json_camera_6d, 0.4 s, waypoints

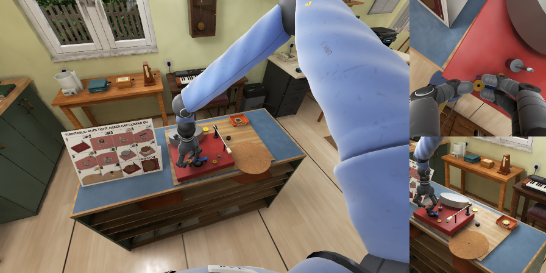R -80 132 865, -1 70 72, 64 -55 54, 12, tips 0 -19 157, 15 17 163, -15 16 163. Base. Head -7 46. Camera 1676, 0 -69 -72
{"arm": {"position": [-0.080, 0.132, 0.865], "rotation": [-0.772, -0.460, 0.438, 0.635, -0.548, 0.544], "gripper": 0.012, "thumb": [0.000, -0.019, 0.157], "index": [0.015, 0.017, 0.163], "middle": [-0.015, 0.016, 0.163]}, "base": [0.000, 0.000, 0.000], "head": [-0.118, 0.799]}

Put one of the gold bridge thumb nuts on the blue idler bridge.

{"arm": {"position": [-0.075, 0.126, 0.867], "rotation": [-0.995, -0.071, 0.074, 0.103, -0.720, 0.686], "gripper": 0.000, "thumb": [0.000, -0.015, 0.156], "index": [0.015, 0.011, 0.157], "middle": [-0.015, 0.011, 0.157]}, "base": [0.000, 0.000, -0.001], "head": [-0.118, 0.799]}
